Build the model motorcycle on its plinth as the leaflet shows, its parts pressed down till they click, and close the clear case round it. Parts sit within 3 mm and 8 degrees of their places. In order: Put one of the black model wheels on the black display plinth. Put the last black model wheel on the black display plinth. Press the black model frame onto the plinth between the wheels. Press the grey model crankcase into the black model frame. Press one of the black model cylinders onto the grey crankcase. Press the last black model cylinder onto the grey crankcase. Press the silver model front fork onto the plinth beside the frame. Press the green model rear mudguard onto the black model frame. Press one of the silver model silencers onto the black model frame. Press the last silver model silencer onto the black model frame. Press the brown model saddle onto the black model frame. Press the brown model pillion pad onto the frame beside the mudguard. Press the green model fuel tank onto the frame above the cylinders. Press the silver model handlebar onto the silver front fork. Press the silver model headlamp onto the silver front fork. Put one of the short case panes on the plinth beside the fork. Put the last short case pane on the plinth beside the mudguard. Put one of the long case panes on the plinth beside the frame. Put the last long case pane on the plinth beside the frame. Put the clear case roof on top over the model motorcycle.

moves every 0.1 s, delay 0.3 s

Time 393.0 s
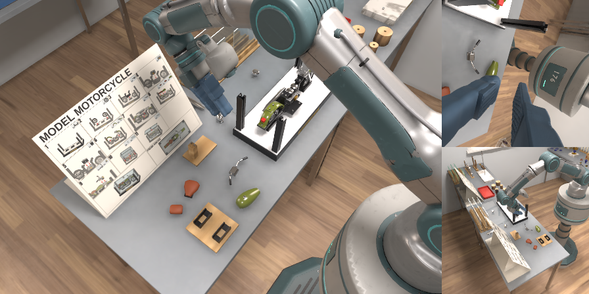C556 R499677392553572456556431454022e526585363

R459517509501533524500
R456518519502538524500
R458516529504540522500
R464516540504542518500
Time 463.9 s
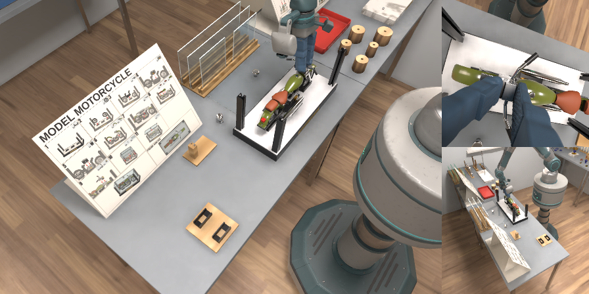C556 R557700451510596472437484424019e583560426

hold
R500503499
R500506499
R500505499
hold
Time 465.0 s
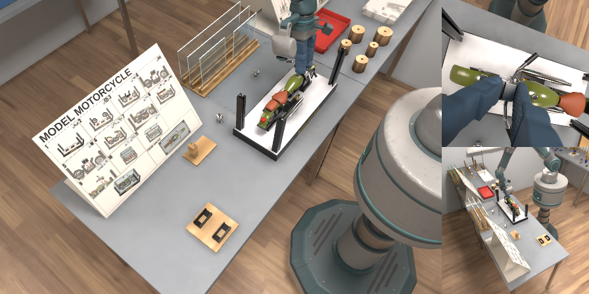C556 R557702451510596473437485424019e582561428

R500498499
hold
hold
R500499499
R500500499500500500515
R500500499500500500508
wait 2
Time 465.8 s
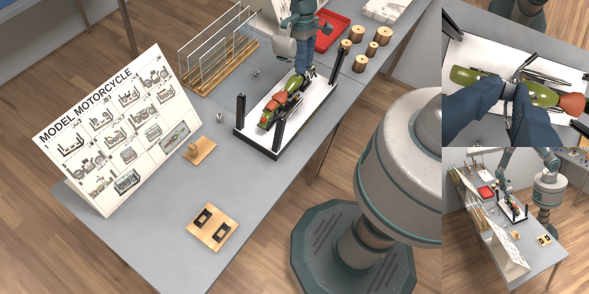C556 R557702451510596472437484424019e582561428

hold
R501500500
R499499497
R499491498
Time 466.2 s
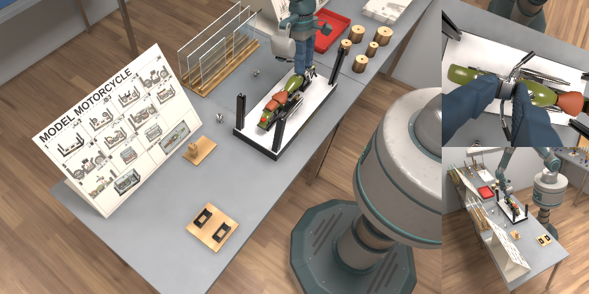C556 R557702450510596472437485424024e582561427

R500482499
R499474499501497501500
R495472499501493502510
R487479499501484504500
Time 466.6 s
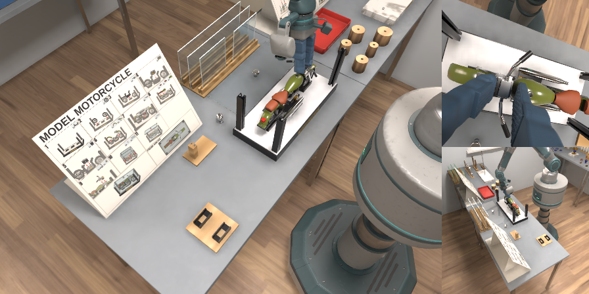C556 R556699450510596472437485424027e582560426

R480488500501475505500
R474494500501468507500
R470497499500464508500
R469502498500463508500
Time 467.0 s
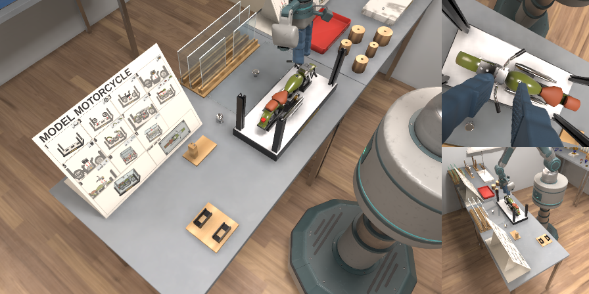C556 R552690450510597476452483414036e585554421

R469508497501463508500
R469514495501462508500
R469517493501462507500
R469521492501462507500
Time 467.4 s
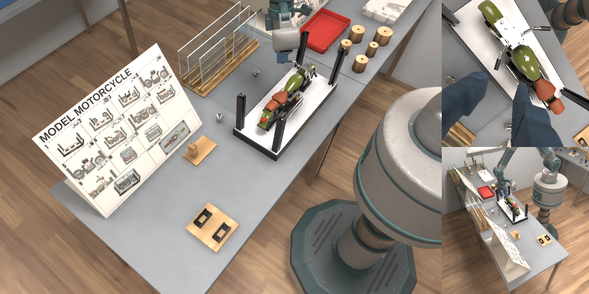C556 R539690450511598482504482402037e579556418

R468523491501462507500
R468524490501462506500
R468524488501462506500
R468523487501461506500
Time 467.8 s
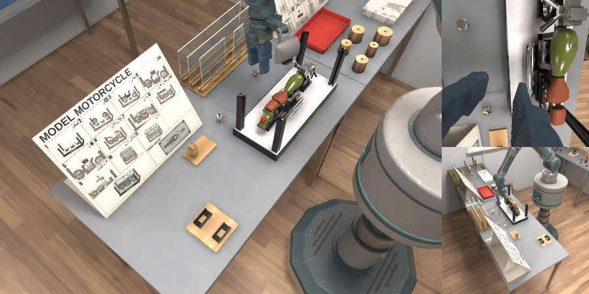C556 R525699447509599489559486420037e569562416

R469522485502461505500
R469520484502461505500
R470519483502462505500
R474521484501467504500
